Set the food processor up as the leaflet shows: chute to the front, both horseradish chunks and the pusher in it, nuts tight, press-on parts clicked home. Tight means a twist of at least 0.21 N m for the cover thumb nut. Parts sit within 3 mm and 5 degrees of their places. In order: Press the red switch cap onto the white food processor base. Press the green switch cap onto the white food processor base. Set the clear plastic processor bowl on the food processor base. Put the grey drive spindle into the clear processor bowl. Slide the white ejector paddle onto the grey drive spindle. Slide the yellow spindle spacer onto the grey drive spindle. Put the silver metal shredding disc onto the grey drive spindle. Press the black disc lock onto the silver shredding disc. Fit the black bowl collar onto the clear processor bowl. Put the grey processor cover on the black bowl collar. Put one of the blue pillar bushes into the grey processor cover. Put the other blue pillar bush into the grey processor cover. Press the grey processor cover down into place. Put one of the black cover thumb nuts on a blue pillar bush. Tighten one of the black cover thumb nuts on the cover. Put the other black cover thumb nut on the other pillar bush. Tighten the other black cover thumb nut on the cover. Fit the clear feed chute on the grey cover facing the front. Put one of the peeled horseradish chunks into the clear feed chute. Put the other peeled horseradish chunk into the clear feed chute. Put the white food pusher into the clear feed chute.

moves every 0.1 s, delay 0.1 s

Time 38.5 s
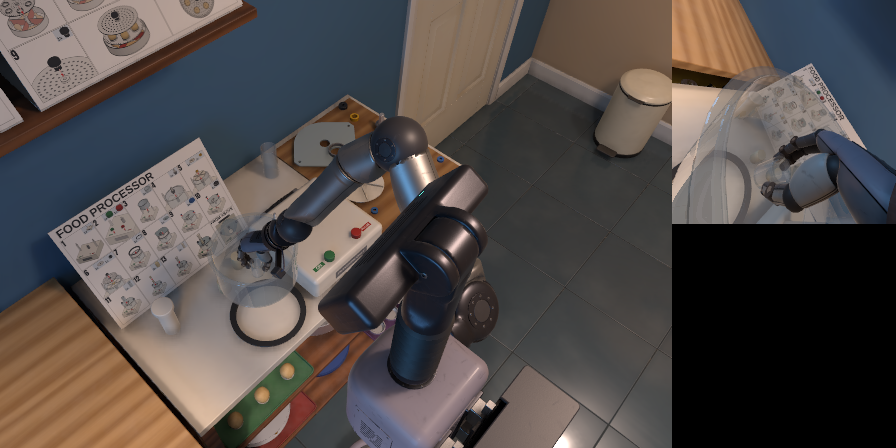C553 R460751425500600500407500536024t513520604i520557605m505557605r492535547e529651408

R533463554500504500500
R532465556500504500500
R531467558500504500500e506489490
R530471561500504499500e501496496
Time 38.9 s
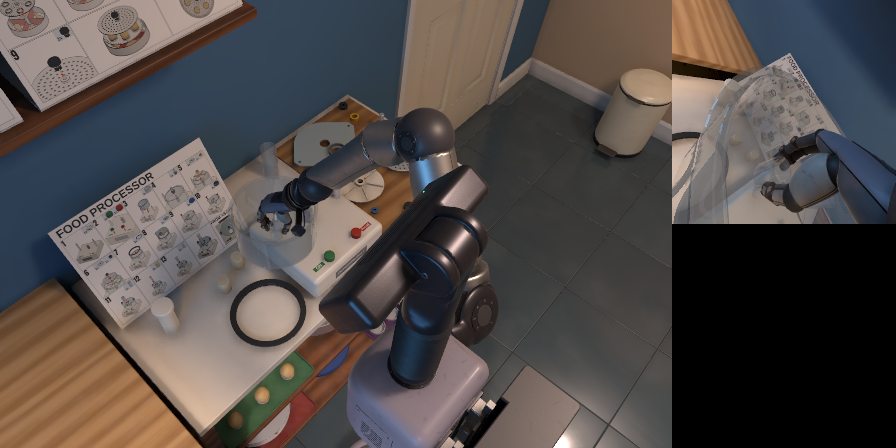C553 R469742441500600499408500540024t513520604i520557605m505557605r492535547e535645405

R528475562501504500500e498503503
R526484564501504500500e498512513
R524495564501504500500
R520514558
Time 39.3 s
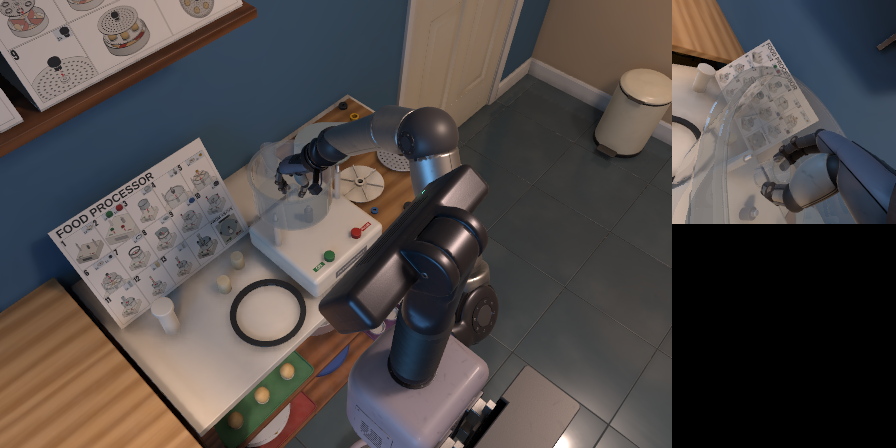C553 R477735461500600499410500544024t513520604i520557605m505557605r492535547e534648407

R516530547501503499500
R510536531501503499500t503520494m499490496r500501499
R506533517
R502521506500502500500
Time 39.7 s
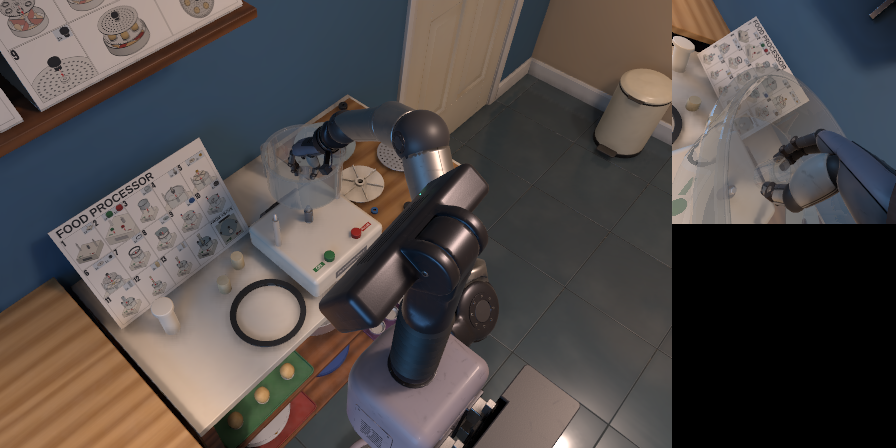C553 R482745477501600499412501547024t514520604i520557605m505556605r492536547e533658416

R501511500
hold
hold
R500498499
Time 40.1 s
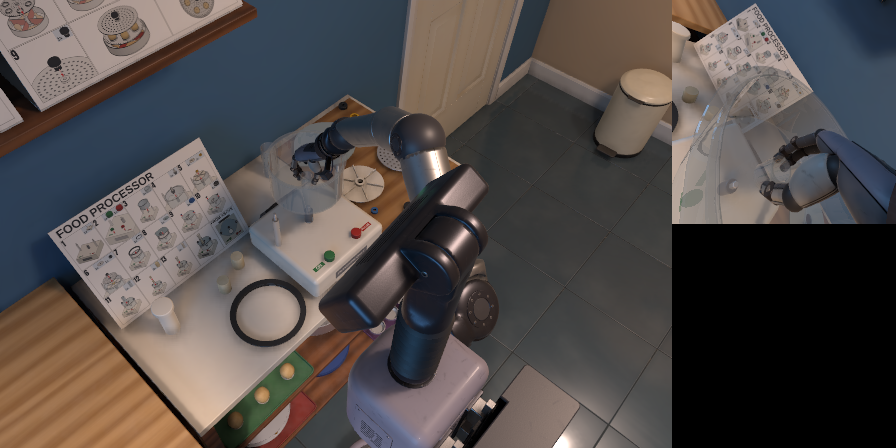C553 R482749477500600499412501547024t514520604i520557605m505556605r492536546e534660418

Rt500521494
hold
hold
hold
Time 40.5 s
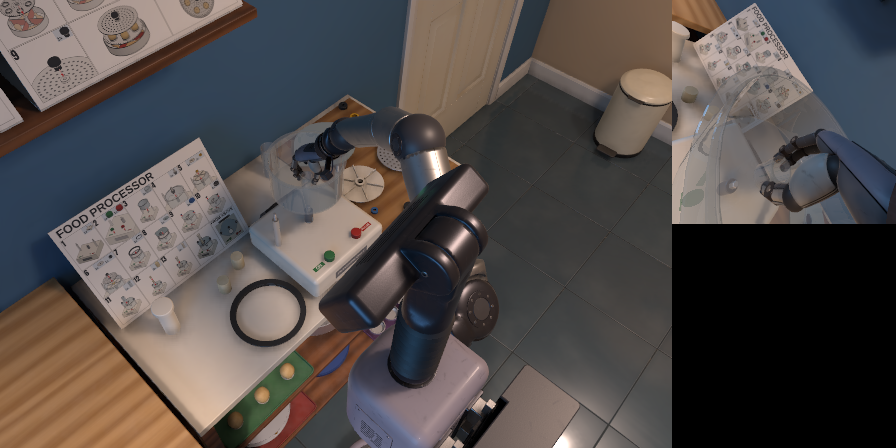C553 R482749477500600499412501547024t513520604i520557605m505556605r492536546e534660418

hold
R499497497
hold
hold
hold
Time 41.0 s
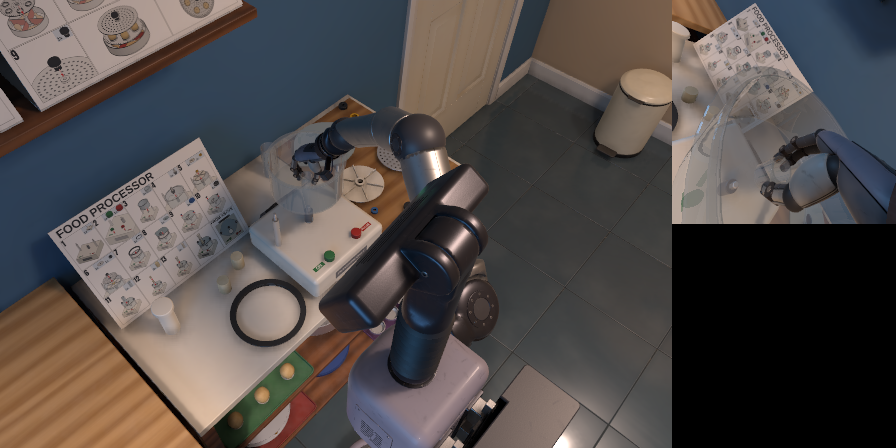C553 R482748477500600499412501547024t513520604i520557605m505556605r492536546e533660417

hold
R500508498
R500519499
R500529499
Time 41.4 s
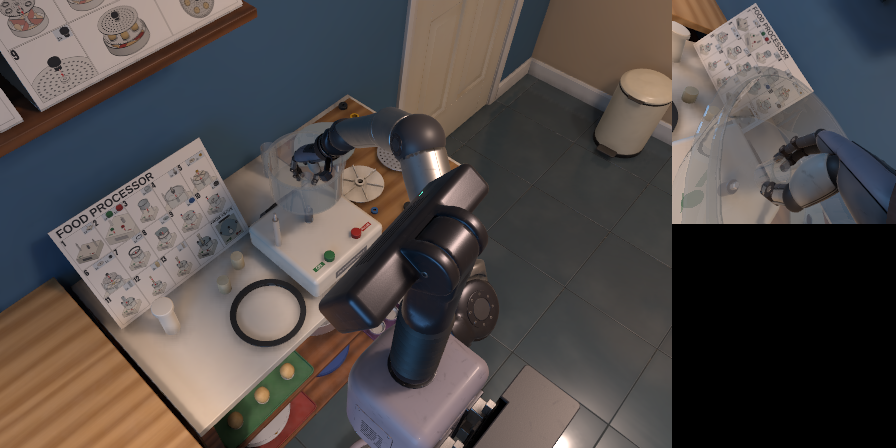C553 R482751477500600499412501547024t513520604i520557605m505556605r492536546e534661418

R500535499
R501537499
R501537498
R501532498
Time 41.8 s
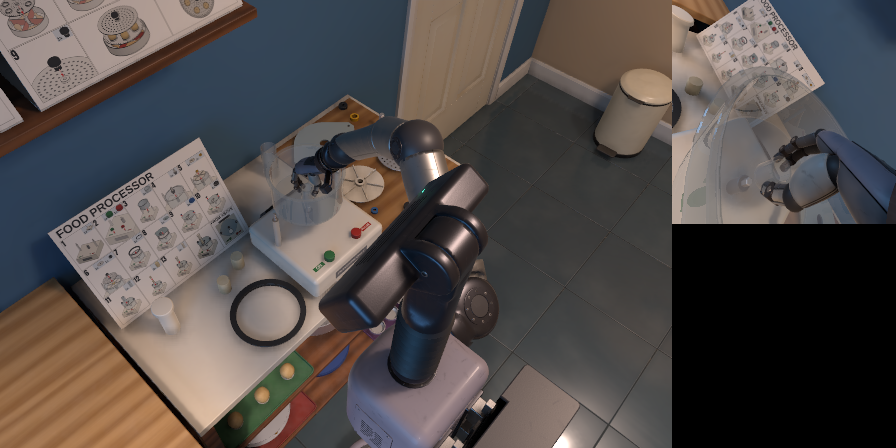C553 R482763477501600499412501547024t513520604i520557605m504556605r492536546e535669423

R500527498
R500523499
R500520499
R501519498
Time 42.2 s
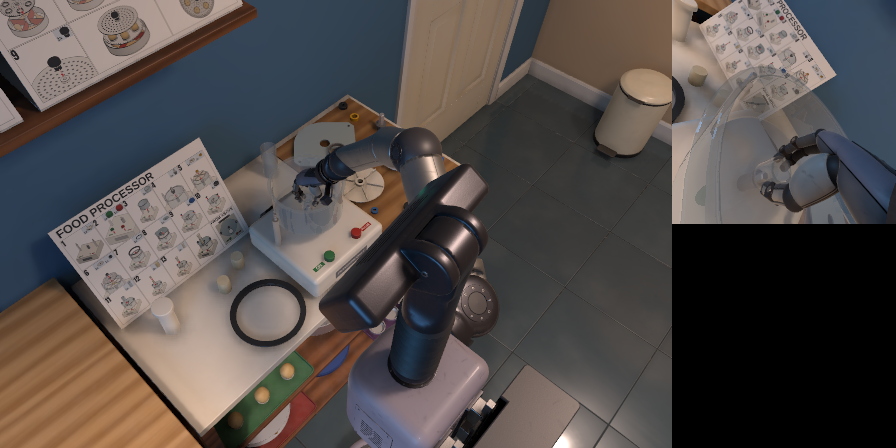C553 R482772477501600499412501547024t513520604i520557605m504556605r492536546e535676426

R500518498
R501518498
R500518498t500520494
R500515498
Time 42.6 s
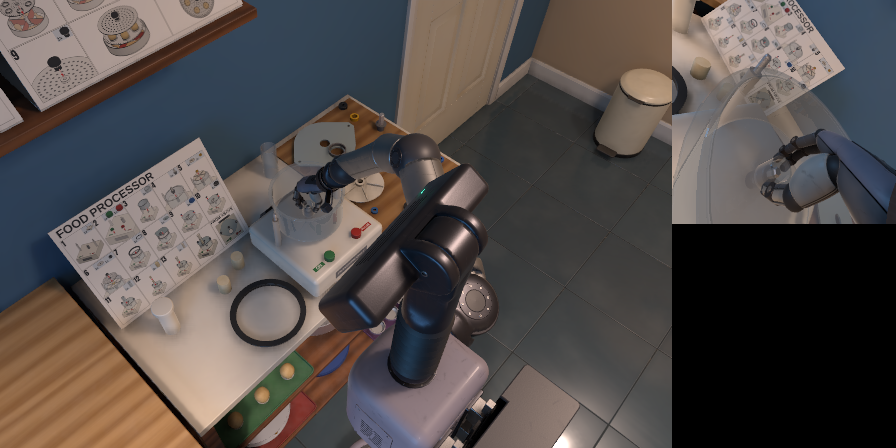C553 R482778477500600499412501547024t513520604i520557605m504556605r492536546e536681427

R500512498
R500509498
R500507498
R501505498
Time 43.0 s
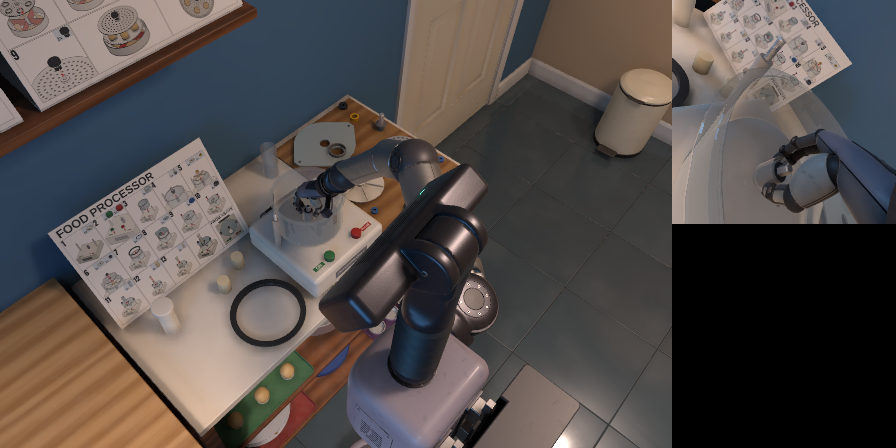C553 R482782477500600499412501547024t512520604i520557605m504557605r492536546e536685428

hold
hold
R500498498
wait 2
Rt501510498i499494499m500495498
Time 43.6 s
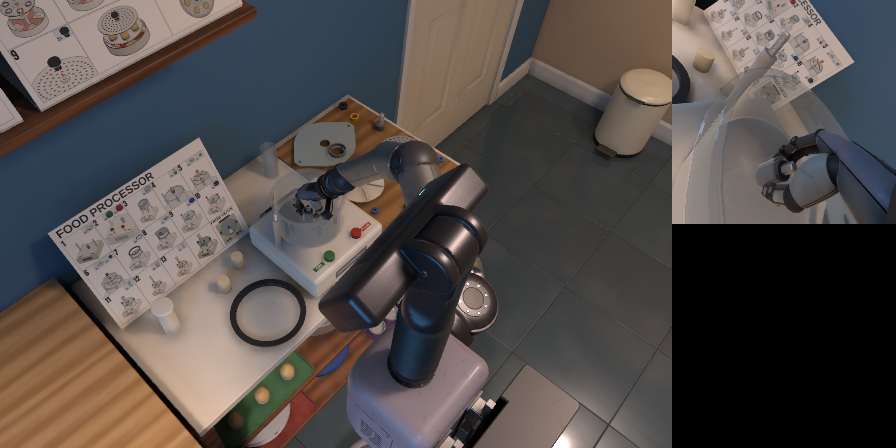C553 R482783477500600499412501547027t511518605i520559606m504558605r492536546e536686428

Rt500501500i500500501m500499500
Rt500499500i500501500m500501500
Rt500498500i500503500m500502500
Rt500497499i500504499m500503499
Rt500493500i500507500m500508500r500499502
Rt501494500i500506500r500499504
R500496499t501496500m501505500r500499504
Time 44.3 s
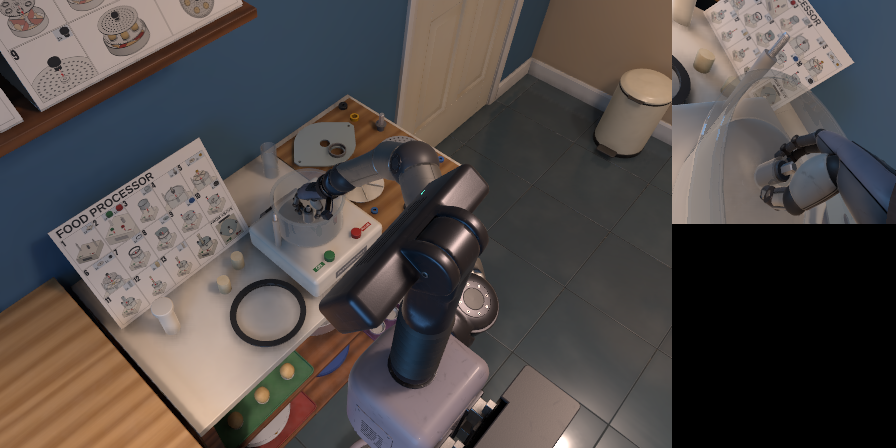C553 R482783477500600499412501547040t512513604i520565606m504565605r492535548e536686428

R500485499t501499500r500499505
R500472499r500499504
R500459499r500499504e498467491
R500450499e496460487
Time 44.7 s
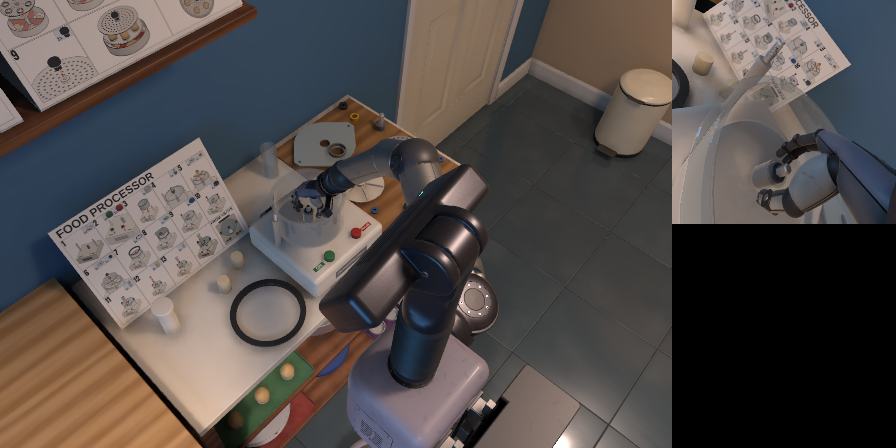C553 R482776477500600499412500547042t512512604i520567606m505567605r492534554e536680427

R500444499500501500500e495456483
R500440499500502500500e494455480
R500437499500504500500e492454476
R500434499500506500500e490454471
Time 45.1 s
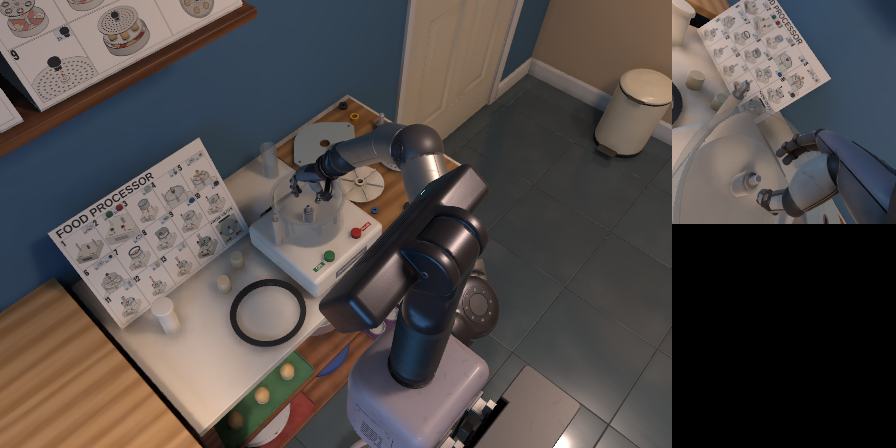C553 R482761477500600499412500548042t512512604i520567606m505567605r492534555e534666421

R500434498501507500500e489457469
R500436498501507500500
R501446498500506500500
R501459499500505500500
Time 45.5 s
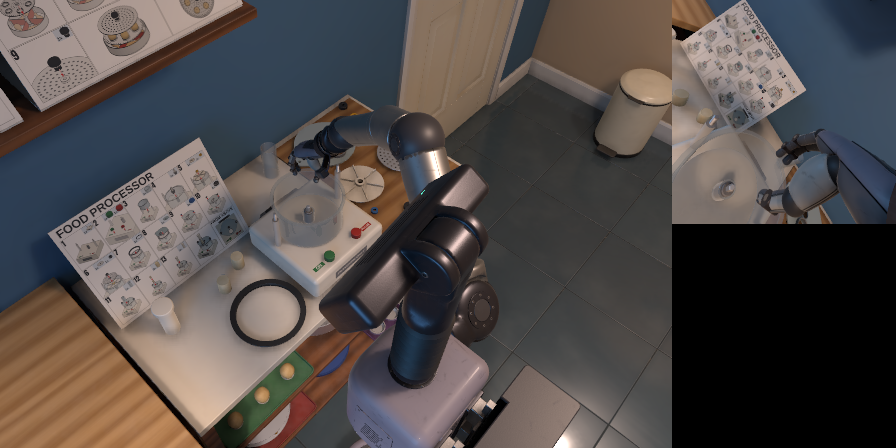C553 R482741477500600500416500554042t512512604i520567606m505567605r492534555e531653412

R501475499
hold
hold
hold
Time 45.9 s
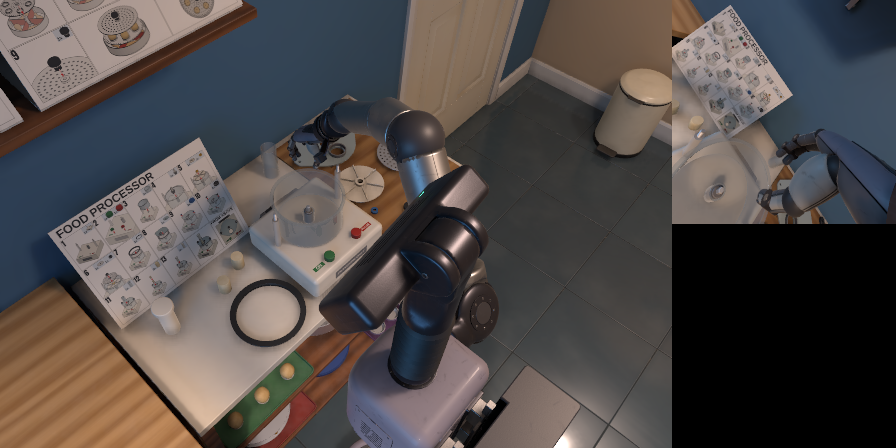C553 R482733477500600500418500557042t512512604i520567606m505567605r492534555e531650409

hold
hold
B501496500
B503489500
B506481500
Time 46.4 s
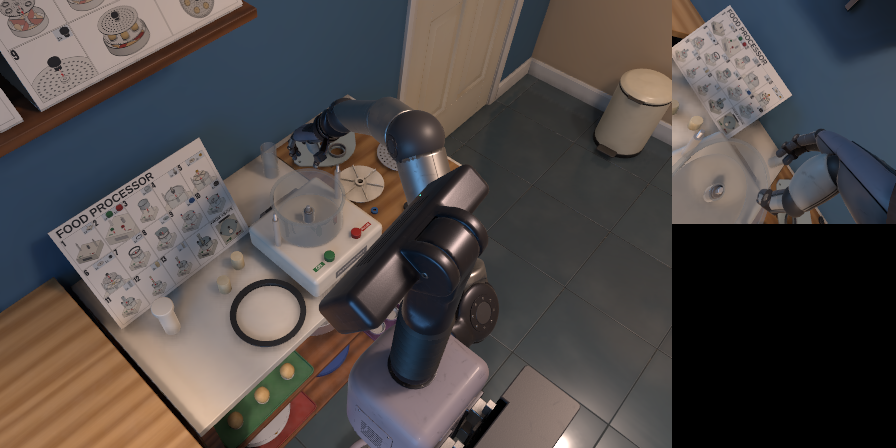C553 R482732478500600500418500557042t512512604i520567606m505567605r492534555e531650411

B508474500
B510467500
B512460500
R500499500 B514454500
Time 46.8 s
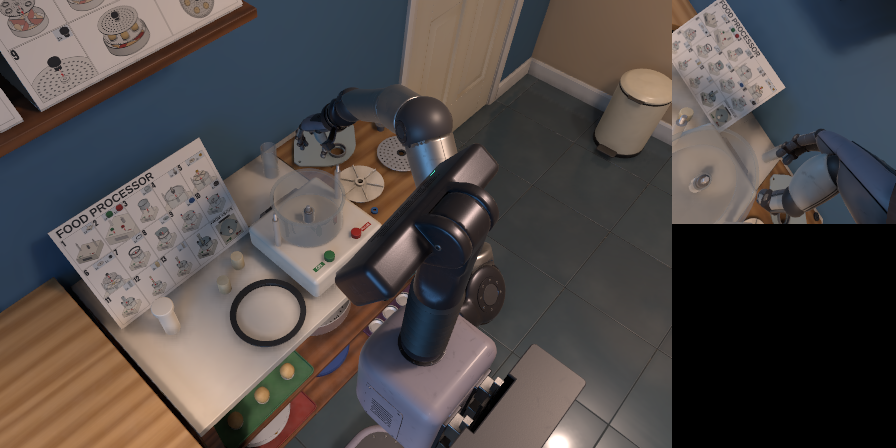C553 R488732489500600500418500557042t512512604i520567606m505567605r492534555e538650424

B515448500
B517443500
B518439500
B519437500
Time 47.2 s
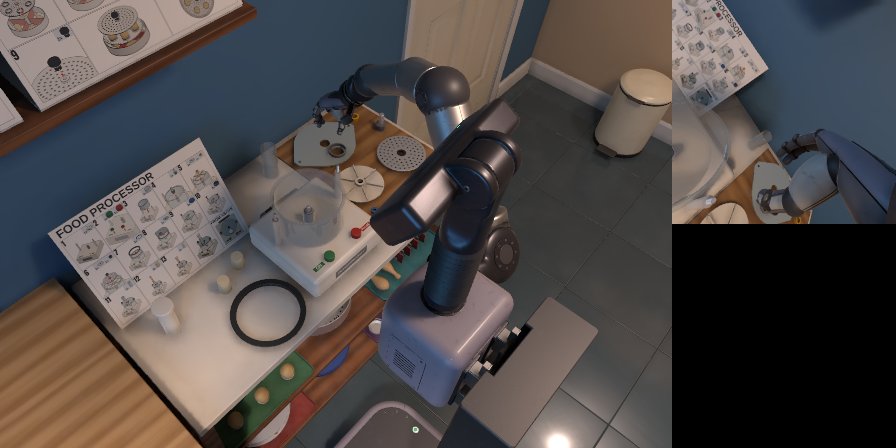C553 R499732511500600500418500557042t512512604i520567606m505567605r492534555e549651446

B519434500
B520432500
B520432500
B520433500
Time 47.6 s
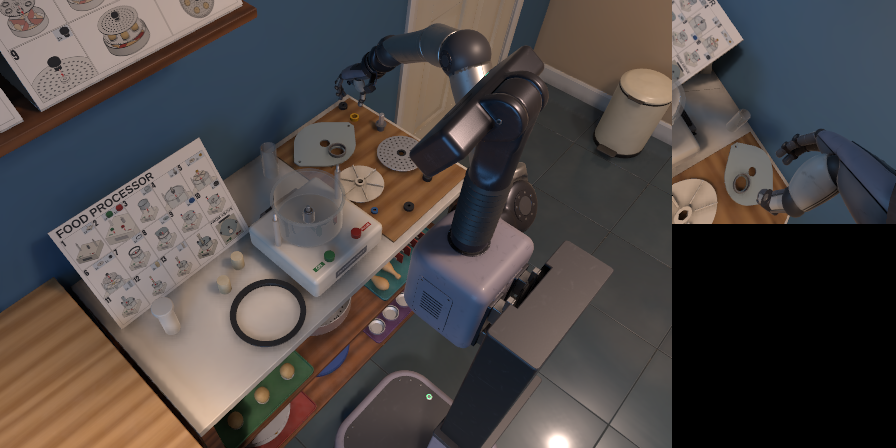C553 R513732538500600500418500557042t512512604i520567606m505567605r492534555e563651473

B520433500
B520435500
B519439500
B517443500
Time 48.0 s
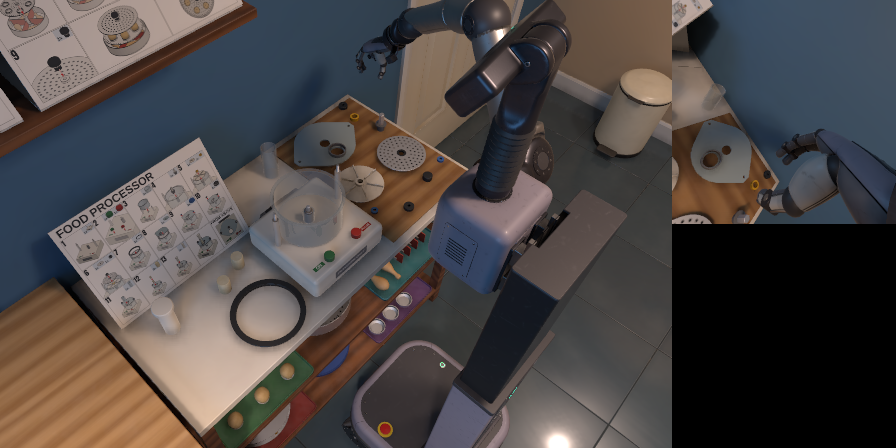C553 R526733565499600500418500557042t512512604i520567606m505567605r492534555e576650499

B516447500
B514452500
B512458500
B510464500
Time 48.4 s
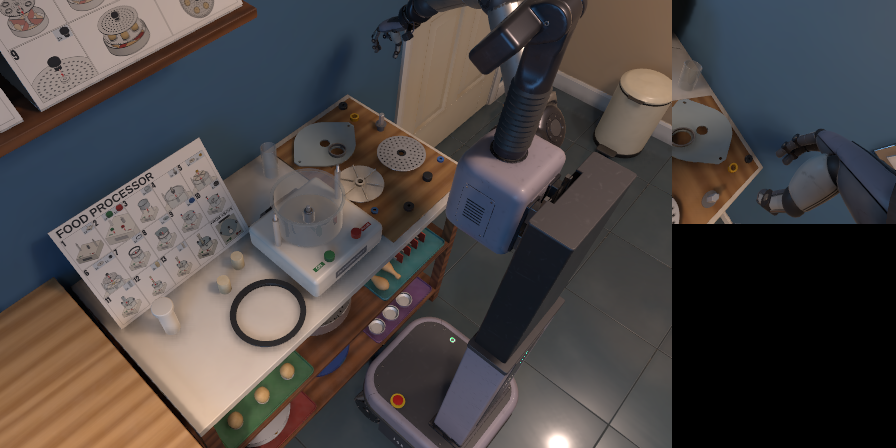C553 R538733588500600500418500557042t512512604i520567606m505567605r492534555e586650519

B509472500
B506479500
B504487500
B502494500
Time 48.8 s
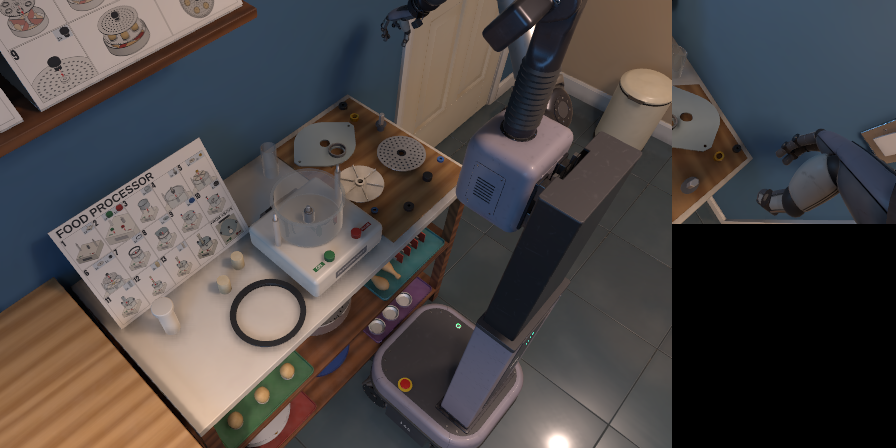C553 R542733597500600500418500557042t512512604i520567606m505567605r492534555e591650528

hold
hold
hold
hold
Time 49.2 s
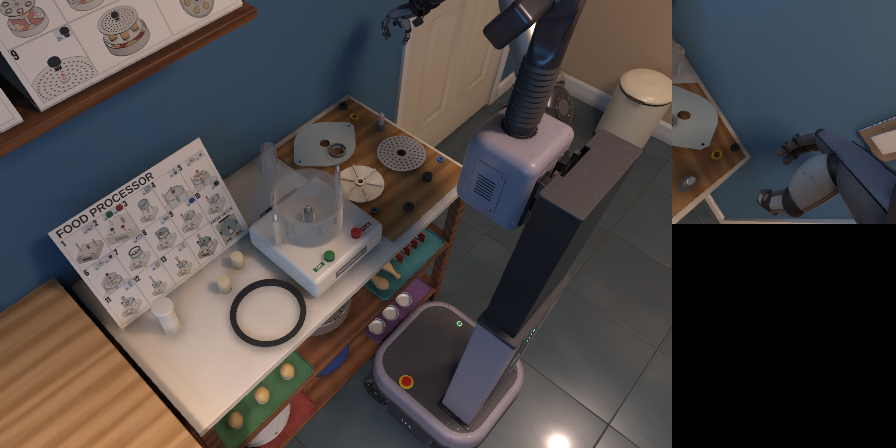C553 R542732597500600500418500557042t512512604i520567606m505567605r492534555e591650528

hold
R500501499
R499505498e500507500
R499512498e500514500
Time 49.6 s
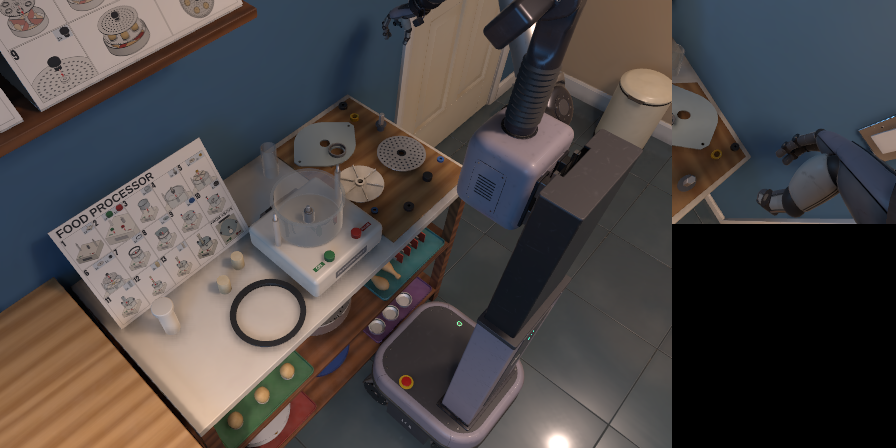C553 R542733597500600500418500557042t512512604i520567606m505567605r492534555e591651529

R500519498e500521500
R500525499e500526500
R500531499e500530502
R500534499e501532503
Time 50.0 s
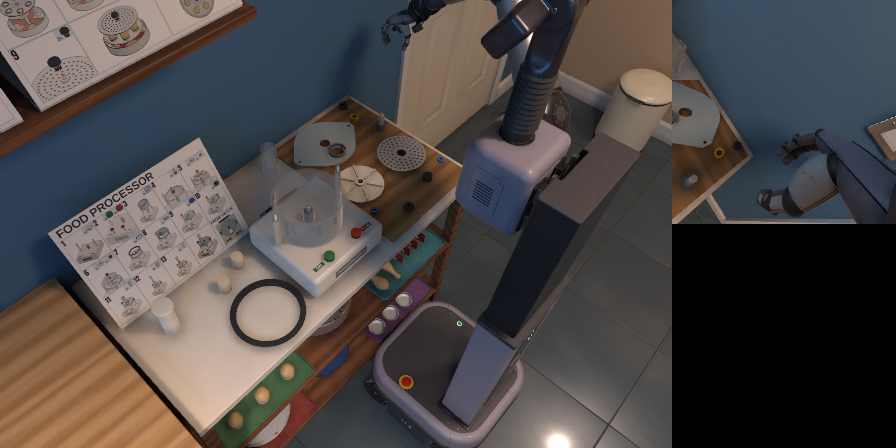C553 R542741597500600500418500557042t512512604i520567606m505567605r492534555e591658529

R500532499e501531502
R500530499e501530501
R500528499e500529500
R500528498e500529500
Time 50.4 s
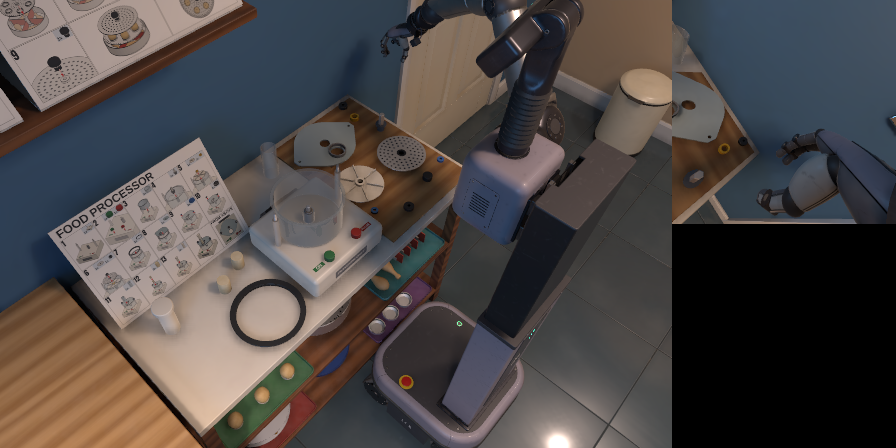C553 R542750597500600500418500557042t512512604i520567606m505567605r492534555e591668529

R500528498e500529500
R500527499e500529500
R499528499e500529500
R499528499e500529501
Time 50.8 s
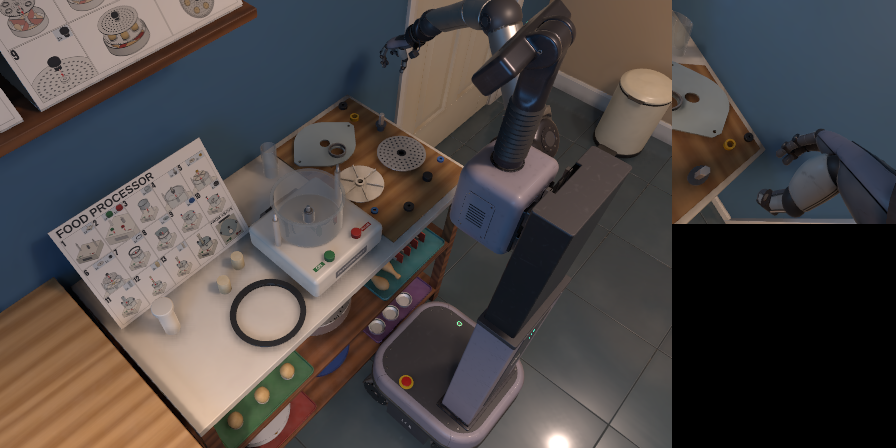C553 R542760597500600500418500557042t512512604i520567606m505567605r492534555e591677529

R500527499e500528500
R500527499e501528500
R500527499e501528500
R500527499e500528500
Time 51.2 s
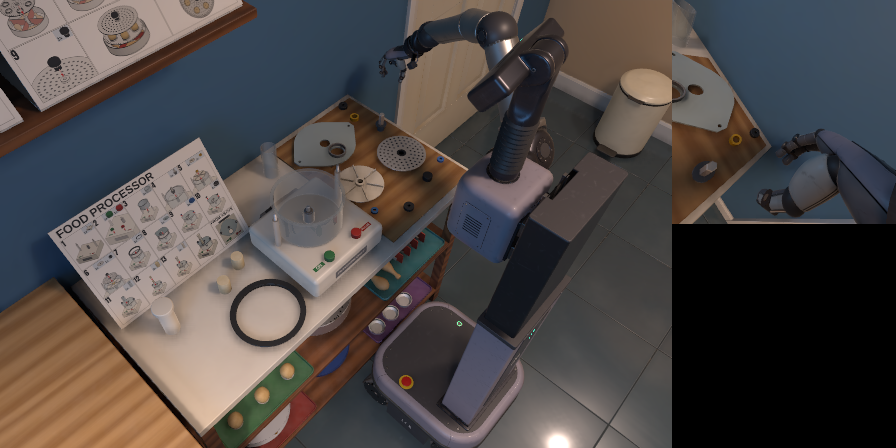C553 R542768597500600500418500557042t512512604i520567606m505567605r492534555e591686529

R500526499e500527499
R500527499e500528500
R500527498e500528500
R500527498e500528500
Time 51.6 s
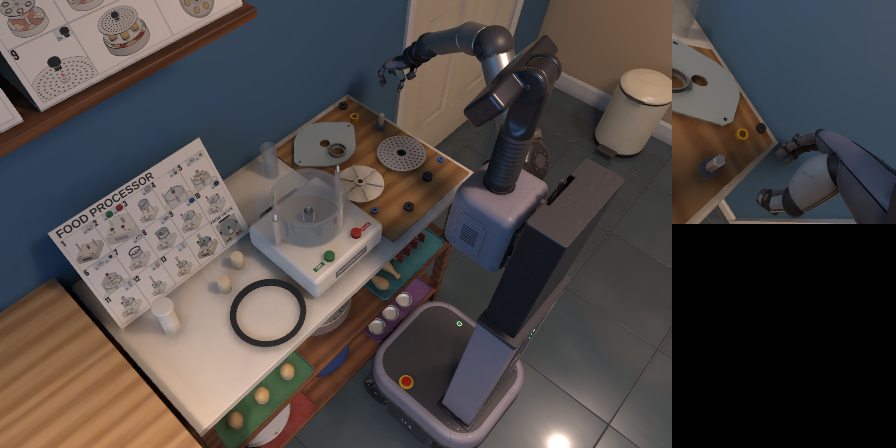C553 R542778597500600500418500557042t512512604i520567606m505567605r492534555e591695529

R500525499e500527499
R500521499e500526498
R500516499e500521497
hold
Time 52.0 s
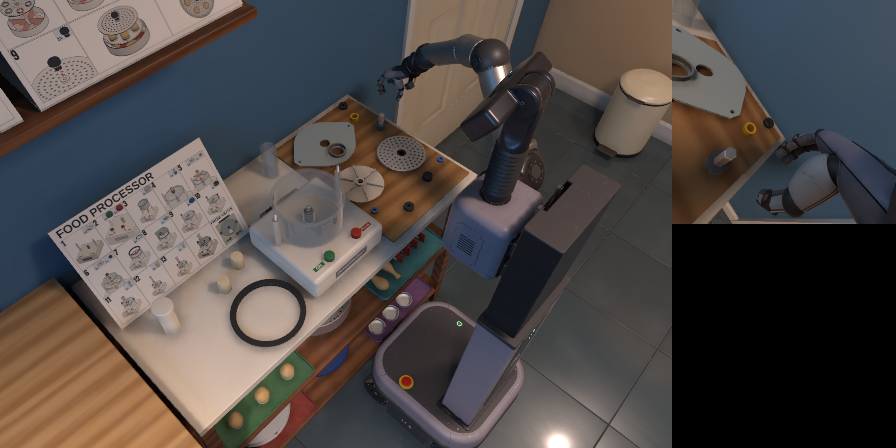C553 R542785597500600500418500557042t512512604i520567606m505567605r492534555e591703529

hold
hold
hold
R494496490500502500500
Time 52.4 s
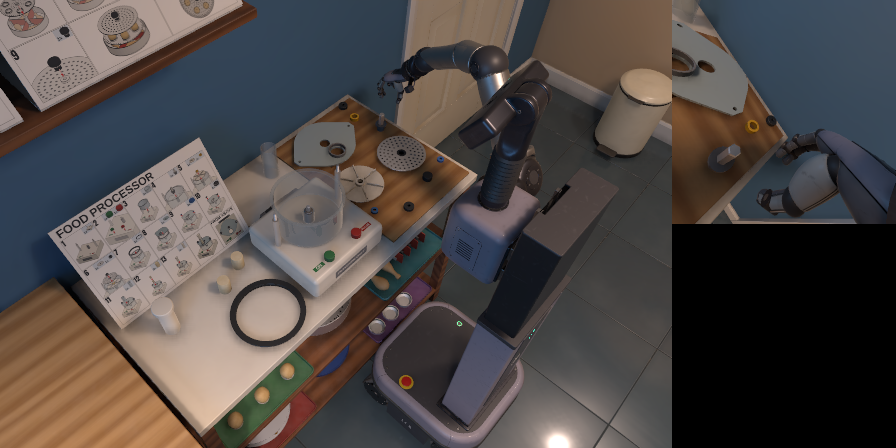C553 R542786597500600500418500557042t512512604i520567606m505567605r492534555e591704528

R489493481500504500500
R483493471500507500500
R481498467500508499500
R484506473500508499500
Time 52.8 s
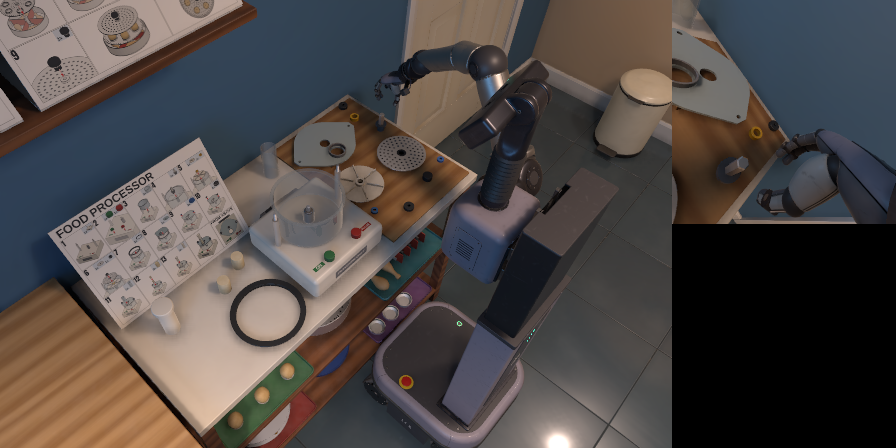C553 R538785590500600500422500562042t512512604i520567606m505567605r492534555e588701523

R490512482500506499500
R495511491500504500500
hold
hold
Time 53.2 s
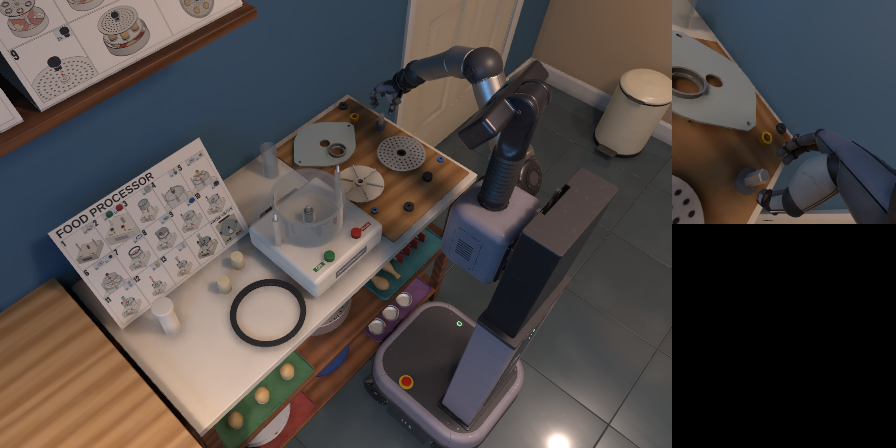C553 R536788586500600500425500566042t512512604i520567606m505567605r492534555e585700521

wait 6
R500500499
hold
hold
hold
R500508500500501500500t500504500i500495499m500496500
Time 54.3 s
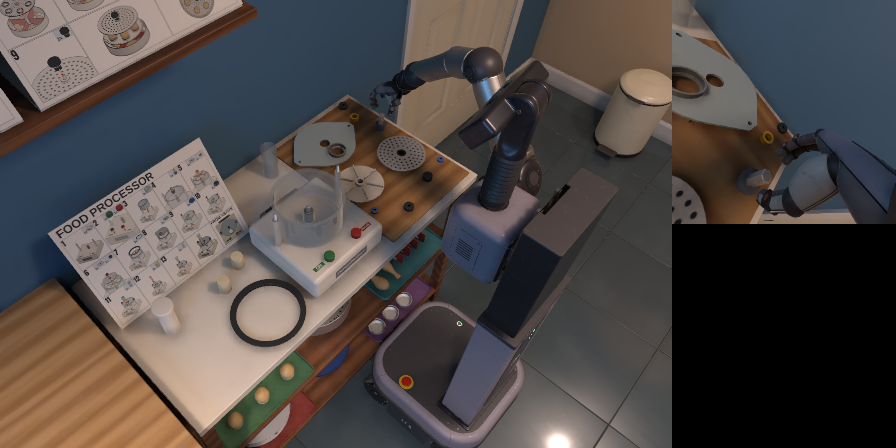C553 R536789586500600500425500566042t512512604i520567606m505567605r492534555e585700521

R500517500500503500500t500505500i500495500
R500525500t500505500i500495500m500495500
R500527499t500504500i500495500m500496500
R500525499t500504500i500495500m500496500
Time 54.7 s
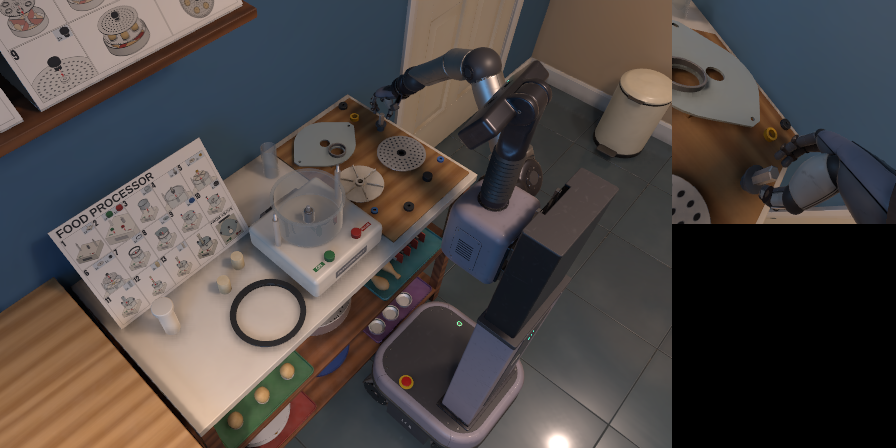C553 R536796586500600500427500568030t513517604i520560605m505561605r492534555e586703525

R501520499t500504500i500495500m500496500
R500513499t500504500i500495500m500496500
Rt500504500i500495500m500496500
Rt500504500i500495500m500496500
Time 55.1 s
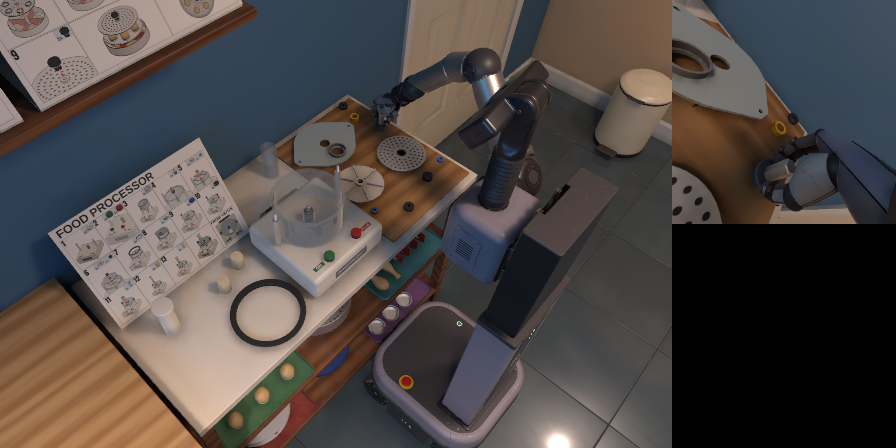C553 R536800586500600500427500568021t513521604i520554605m505556605r492534555e587706528

Rt500504500i500495500m500496500
Rt500504500i500494500m500496500
Rt500504500i500494500m500496500
Rt500499500i499499500m500496500
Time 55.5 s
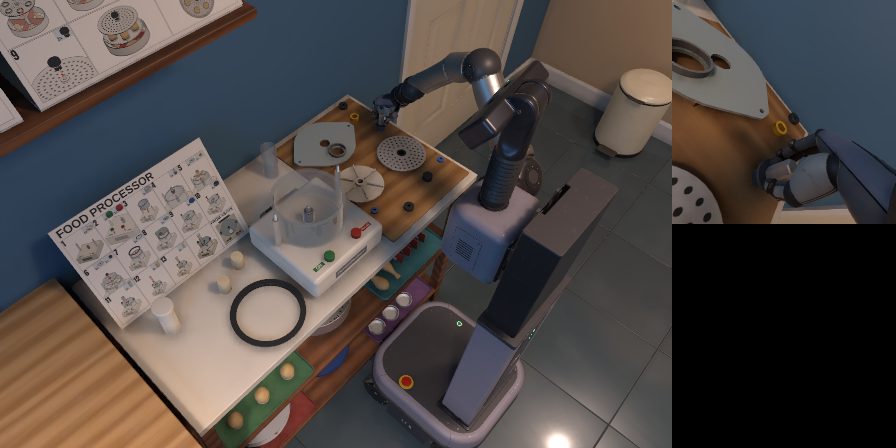C553 R536800586500600500427500568013t513525605i521549606m505551605r492534555e587706528

Rt500499500m500495500
Rm500495500
R500498499t500502500i500498499m500499500
R500489499t500508499i500495499m500499499
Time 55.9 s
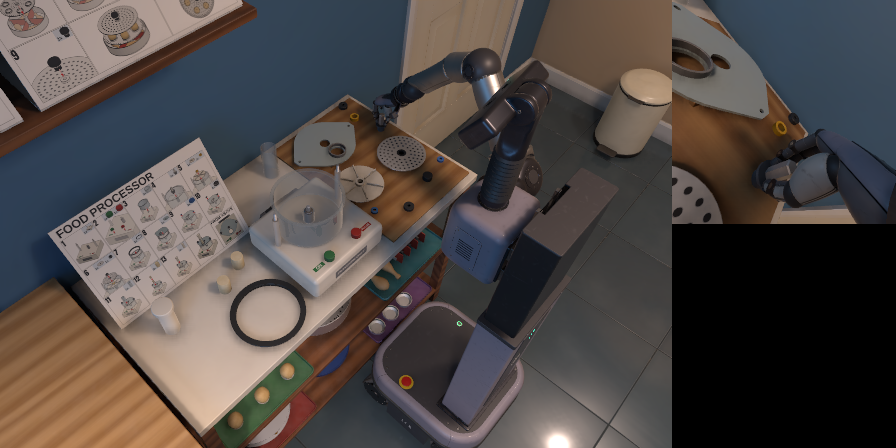C553 R536800586500600500427500568012t513523605i520549606m505548605r492534555e587706528

R499478498t501512497i499493498m500497498r500500498
R496464496499497498500
R491455491497493496500t501512497i498492498m499495498r500500497
R482450483495489493500t501511497e469486461
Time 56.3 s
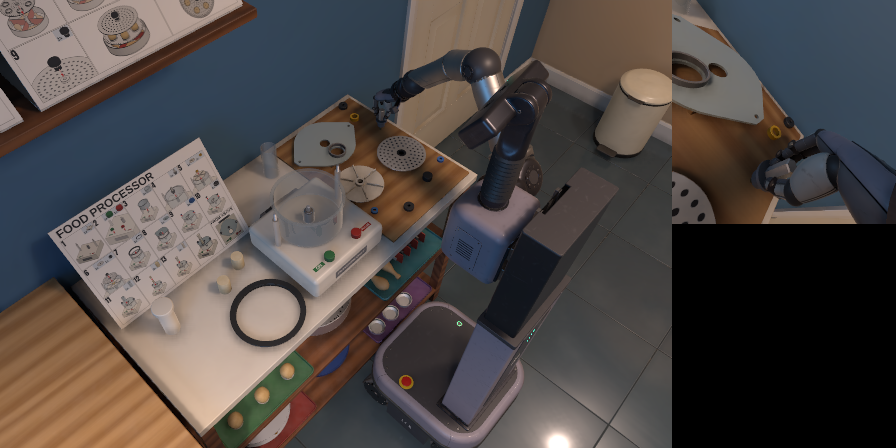C553 R535792585501600498425502566009t512526605i520549606m505548605r492534553e584702522

R472450473494487492500r500500498e467490459
R465454463494485491500i499492497m500496498r500500498e469493459
R460459455495485492500e475494462
R459465450496484494500t502512496r500500498e481494464
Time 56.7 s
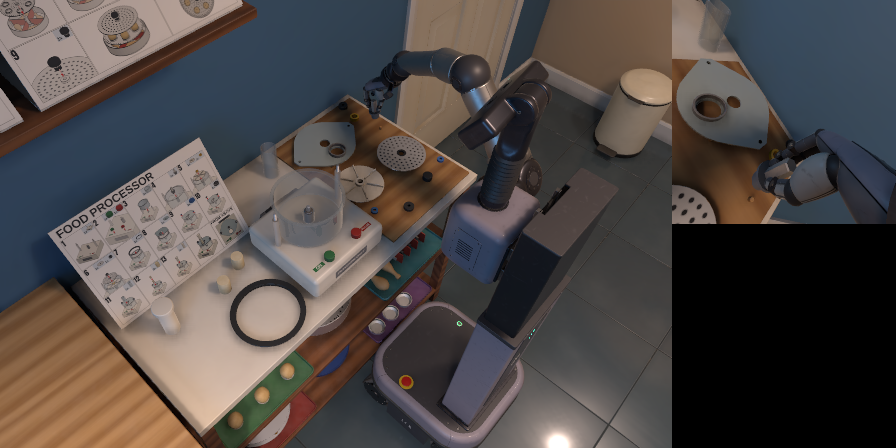C553 R526777575511599493417513554009t512526605i521548606m505547605r492534550e575699509

R459469446497484496500t502511497r500500498
R460473444498484498500
R461476442499484499500r500501498e498491473
R462479440500484501500t502512497i497492497e505489478
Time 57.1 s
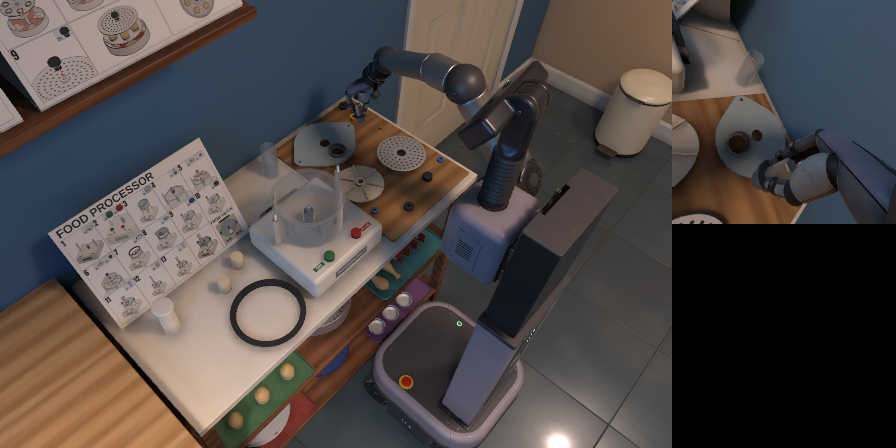C553 R512768556516599494408517536009t513526605i521548606m505547605r492535548e571697499

R464481439501484503500e510488482
R466483437501484504500e513488485
R467484436501484505500t502511497m500497499r499501499e512489486
R468485435501484506500e512490489
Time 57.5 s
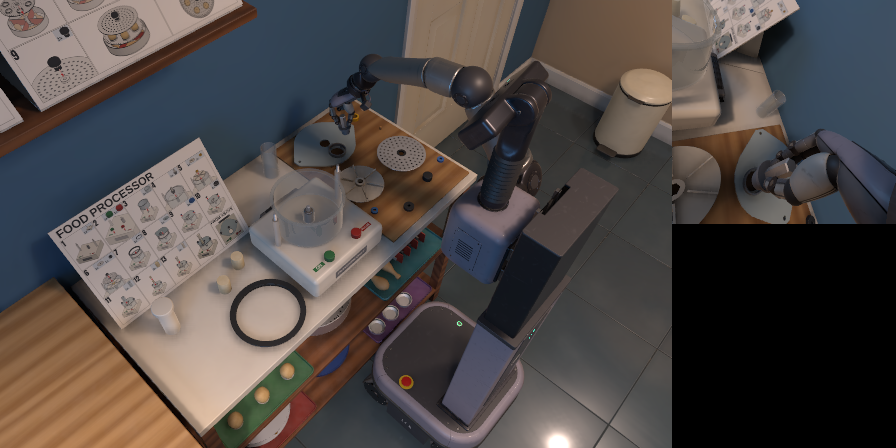C553 R502763539513599497403514522009t513526605i520548606m505547605r492535547e574693493

R470486434501484506500e511492492
R472488433500484506500e509493493
R473489432500484506500e507495495
R475491432500484506500e504497495
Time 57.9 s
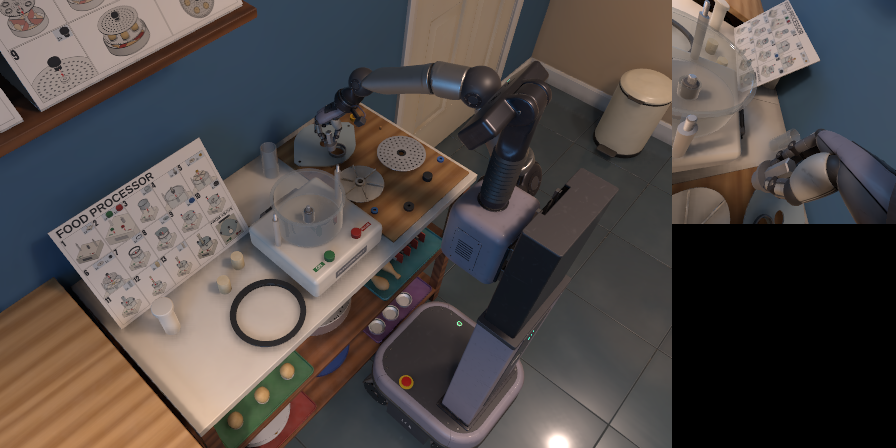C553 R493759518507600500400507505009t513526605i520548606m505547605r491536546e577691491

R477494431500484505500e501499496
R479496430499484504500e498501496
R480499430499484504500e495502498
R483505431499485503500t500512496m500498499e492504498
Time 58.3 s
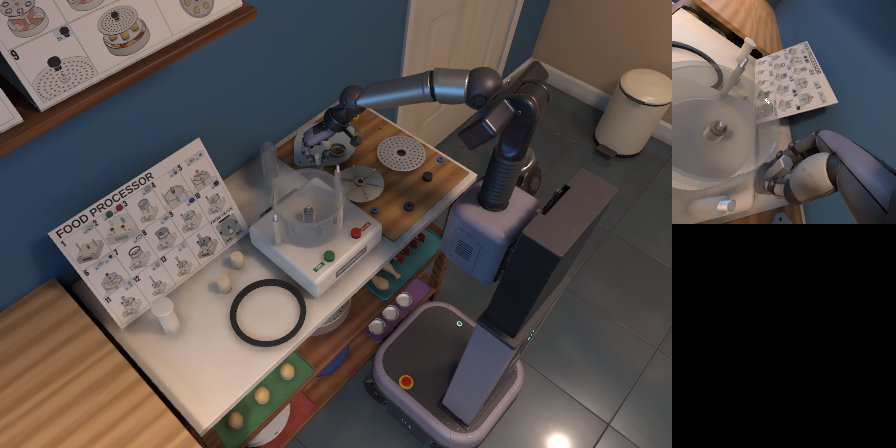C553 R486758497502600501401502488010t512525605i519548606m505546604r491536546e577690489

R486513435499485502500t501514496i499491497e489506501
R490518449499488501500t502516495i499490496m500498500e488508503
R494519466499491501500m500496498
R498515482499494501500i498490496
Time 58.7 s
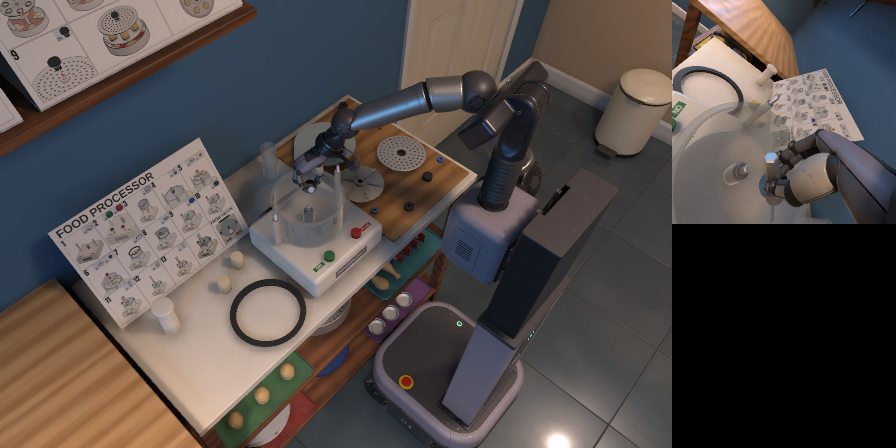C553 R482762479501600500404501474010t511525605i520548606m505547605r491536546e574693489

Rt504516495
hold
Rt504517495i498490496m499495498
hold
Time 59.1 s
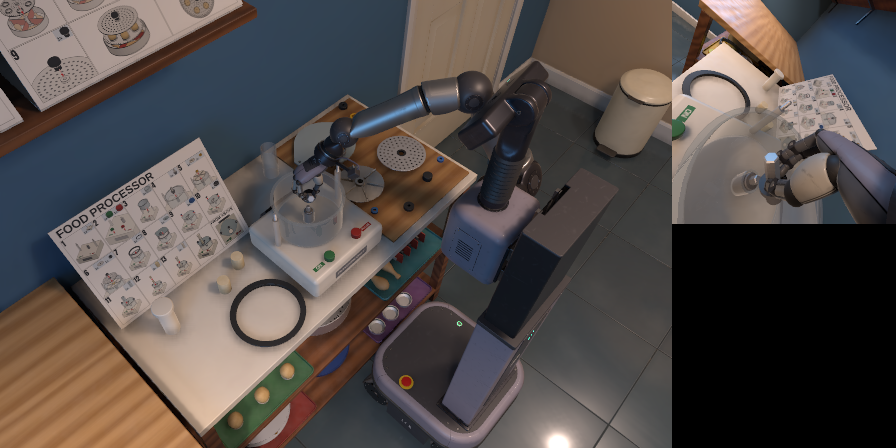C553 R482765477500600500404500471010t511525605i520548606m506547605r491536546e573693490

Rt504517495
hold
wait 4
Rt505517495i498489496
hold
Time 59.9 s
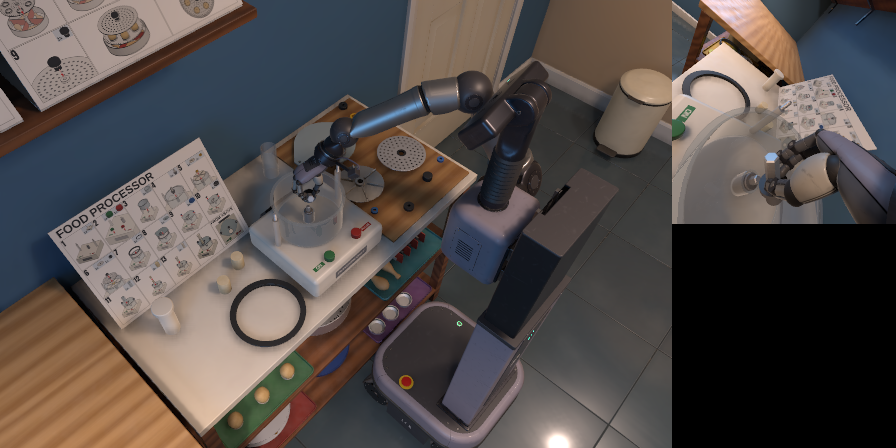C553 R482765477500600500404500471010t512525605i521548606m505547605r491536546e573693490

R500500500
Rt505515495i497490496m500497499
Rt505513496m500498499
hold
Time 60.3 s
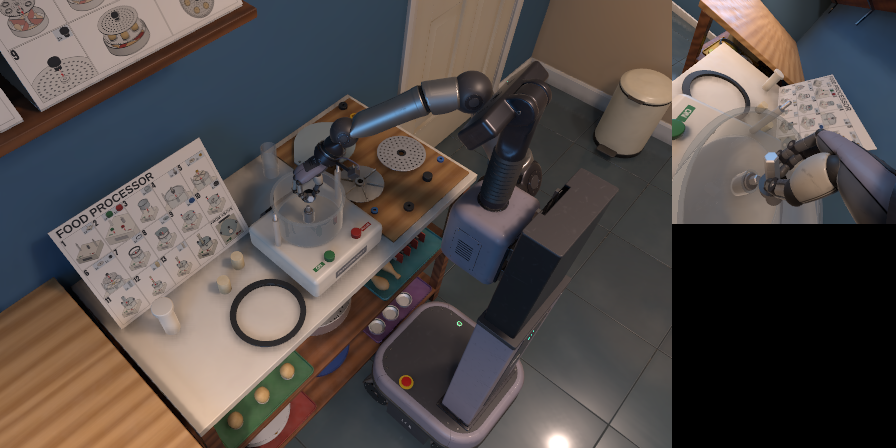C553 R482765477500600500404500471010t512525605i520548606m505547605r491536546e573693490

hold
R500488500i498491497m500498500
R500477500
R501468499
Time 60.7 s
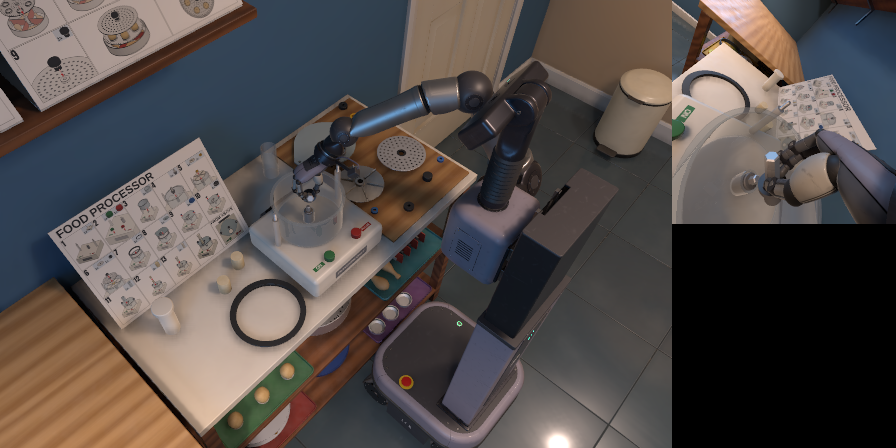C553 R482761477500600500404500471010t513525605i520549606m506547605r491536546e573693490

R501465499
R502462502499501500500
R504462508497503501500i499489496
R513469525494508502500t502513496
